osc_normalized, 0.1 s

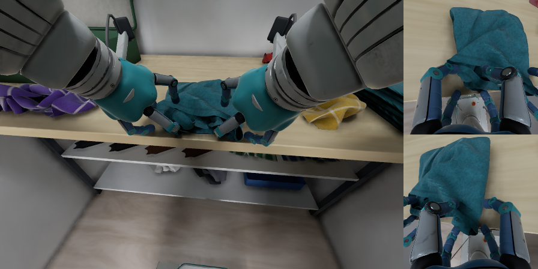R 384 -39 843, 59 23 -77, -52 -62 -58, 59, tips 0 -36 123, 36 0 123, 0 36 123, -36 0 123. L 391 106 842, 59 -23 -77, 51 -63 58, 58, tips 0 36 123, 36 0 123, 0 -36 123, -36 0 123. Base. Head 5 42. Camera 161 7 1000, 74 7 -67, 9 -100 0

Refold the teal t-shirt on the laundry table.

[-0.033, -0.010, 0.004, -0.002, 0.029, 0.014, 0.00, 0.000, -0.018, 0.001, 0.015, 0.000, 0.004, 0.000, 0.016, 0.000, -0.027, 0.000, 0.000, -0.016, 0.010, 0.016, -0.002, 0.029, 0.000, 0.01, 0.000, 0.019, 0.001, 0.017, 0.000, 0.001, 0.000, -0.016, 0.000, -0.016, 0.000, 0.001, 0.000, 0.000, 0.000, 0.000, 0.000]
